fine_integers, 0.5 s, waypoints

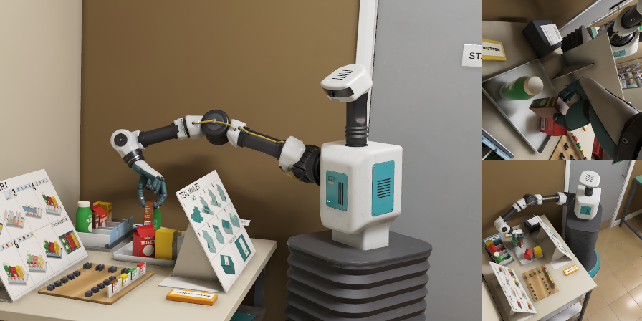R 425 -505 1014, 23 26 -94, -83 55 -5, 23, tips 15 28 124, 24 65 126, 6 66 125, -10 43 56, -22 41 51. Base. Camera 1442 1333 1470, -59 -79 -14, -80 59 5
42450,-50487,101352,-13323,24650,1786,2265,1465,2752,12444,2403,6483,12560,636,6552,12499,-1007,4338,5559,-2181,4143,5066,0,0,0

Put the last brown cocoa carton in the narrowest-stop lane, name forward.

45009,-53631,103173,-5241,27274,344,804,1652,4532,11955,2296,5500,12275,592,5767,12207,-1019,4366,5533,-2145,4141,5071,1,2,-1
